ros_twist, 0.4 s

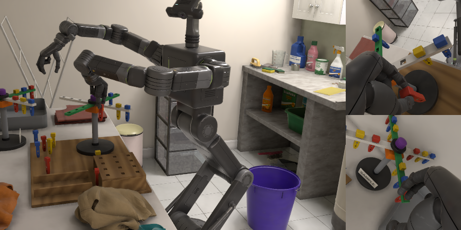R 528 -435 1124, 0 0 -100, 100 0 0, 44, tips 15 18 124, 24 76 126, 6 76 125, -10 40 66, -22 39 60. L 439 -8 1057, 1 0 -100, 71 71 1, 3, tips 15 -33 124, 17 -59 126, 6 -44 63, -10 -42 57, -22 -41 51. Base. Camera 1042 1523 1542, -51 -81 -30, -85 52 4

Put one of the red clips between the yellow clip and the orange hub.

right_twist: {linear: {x: 0.000, y: 0.000, z: 0.000}, angular: {x: 0.00, y: 0.00, z: 0.00}}
right_gripper: {position: 0.044}
right_thumb: {thumb_x: 0.000, thumb_y: 0.000, thumb_z: 0.000}
right_index: {index_x: 0.000, index_y: 0.000, index_z: 0.000}
right_middle: {middle_x: 0.000, middle_y: 0.000, middle_z: 0.000}
right_ring: {ring_x: 0.000, ring_y: 0.000, ring_z: 0.000}
right_little: {little_x: 0.000, little_y: 0.000, little_z: 0.000}
left_twist: {linear: {x: -0.119, y: -0.093, z: 0.145}, angular: {x: 0.01, y: -0.01, z: -0.42}}
left_gripper: {position: 0.000}
left_thumb: {thumb_x: 0.000, thumb_y: 0.000, thumb_z: 0.000}
left_index: {index_x: 0.000, index_y: 0.000, index_z: 0.000}
left_middle: {middle_x: 0.000, middle_y: 0.000, middle_z: 0.000}
left_ring: {ring_x: 0.000, ring_y: 0.000, ring_z: 0.000}
left_little: {little_x: 0.000, little_y: 0.000, little_z: 0.000}
cmd_vel: {linear: {x: 0.000, y: 0.000}, angular: {z: 0.000}}
